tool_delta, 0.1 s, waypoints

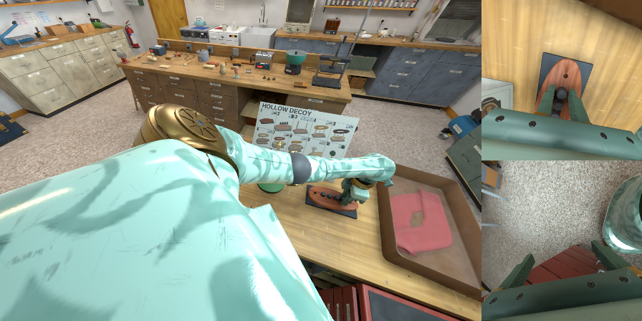R 105 749 -403, -25 89 -38, -25 31 92, 110. L 424 597 318, 1 100 0, -34 0 -94, 27. Base. Head 69 48. Camera 1484, 0 75 66, 100 0 0

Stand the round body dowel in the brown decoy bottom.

R500500500500499500500 L500500492500500500500 B500500500 E497500
